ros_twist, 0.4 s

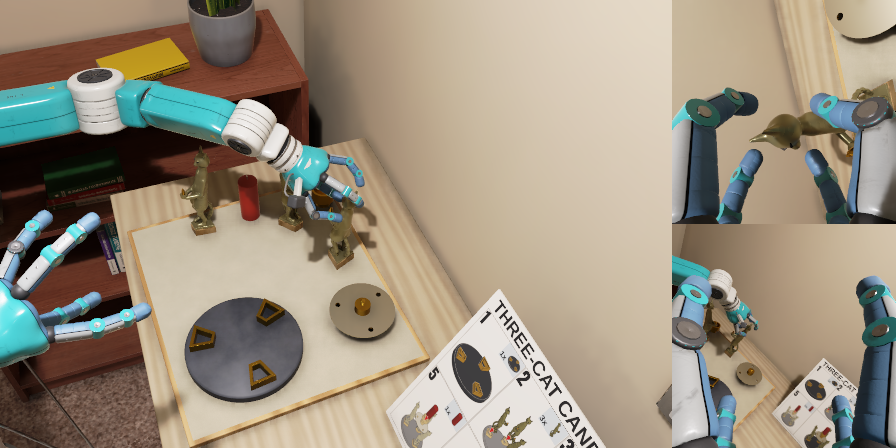R 404 -171 483, 74 67 -7, 63 -73 -25, 126, tips 0 -73 123, 72 0 123, 0 72 123, -72 0 123. L 744 159 189, 72 -19 -67, -63 -60 -50, 56, tips 0 35 123, 35 0 123, 0 -35 123, -35 0 123. Base. Camera 556 -640 1024, 14 66 -74, 98 -18 2

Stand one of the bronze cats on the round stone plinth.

right_twist: {linear: {x: 0.000, y: 0.000, z: 0.000}, angular: {x: 0.00, y: 0.00, z: 0.00}}
right_gripper: {position: 0.126}
right_thumb: {thumb_x: 0.000, thumb_y: 0.000, thumb_z: 0.000}
right_index: {index_x: 0.000, index_y: 0.000, index_z: 0.000}
right_middle: {middle_x: 0.000, middle_y: 0.000, middle_z: 0.000}
right_ring: {ring_x: 0.000, ring_y: 0.000, ring_z: 0.000}
left_twist: {linear: {x: 0.003, y: -0.001, z: -0.004}, angular: {x: 0.00, y: 0.00, z: 0.00}}
left_gripper: {position: 0.032}
left_thumb: {thumb_x: 0.000, thumb_y: -0.030, thumb_z: -0.002}
left_index: {index_x: -0.029, index_y: 0.000, index_z: 0.000}
left_middle: {middle_x: 0.000, middle_y: 0.029, middle_z: 0.000}
left_ring: {ring_x: 0.029, ring_y: 0.000, ring_z: 0.000}
cmd_vel: {linear: {x: 0.000, y: 0.000}, angular: {z: 0.002}}
